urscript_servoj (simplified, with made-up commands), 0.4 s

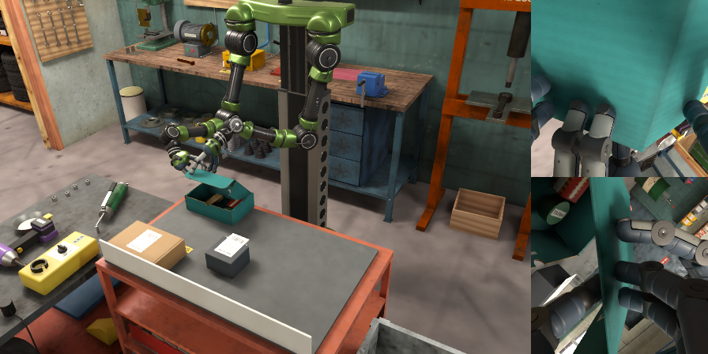R joints 8 14 90 47 -82 -132, 565 -76 993, -15 95 -28, -76 7 65, 1, tips 0 -15 146, 12 3 142, -12 4 142. L joints -36 7 108 -34 -52 -134, 581 -67 1003, 49 -22 -84, 87 5 49, 105, tips 0 61 147, 12 -62 147, -12 -60 148. Torso joints 674. Base. Camera 1722 1178 1968, -67 -53 -52, -60 80 -4
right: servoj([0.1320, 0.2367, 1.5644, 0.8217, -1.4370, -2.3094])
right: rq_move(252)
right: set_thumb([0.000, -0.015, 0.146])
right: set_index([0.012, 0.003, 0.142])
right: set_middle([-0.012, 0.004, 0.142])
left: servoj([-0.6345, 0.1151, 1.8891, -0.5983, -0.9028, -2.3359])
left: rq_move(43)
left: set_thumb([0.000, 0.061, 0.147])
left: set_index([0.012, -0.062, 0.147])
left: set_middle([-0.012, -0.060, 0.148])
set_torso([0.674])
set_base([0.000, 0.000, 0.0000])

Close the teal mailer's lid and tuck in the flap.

right: servoj([0.1291, 0.2606, 1.5285, 0.8098, -1.4606, -2.2825])
right: rq_move(255)
right: set_thumb([0.000, 0.011, 0.133])
right: set_index([0.012, -0.011, 0.134])
right: set_middle([-0.012, -0.018, 0.127])
left: servoj([-0.5899, 0.1877, 1.8268, -0.4410, -1.0313, -2.4206])
left: rq_move(58)
left: set_thumb([0.000, 0.057, 0.146])
left: set_index([0.012, -0.057, 0.148])
left: set_middle([-0.012, -0.058, 0.148])
set_base([0.000, 0.000, 0.0001])
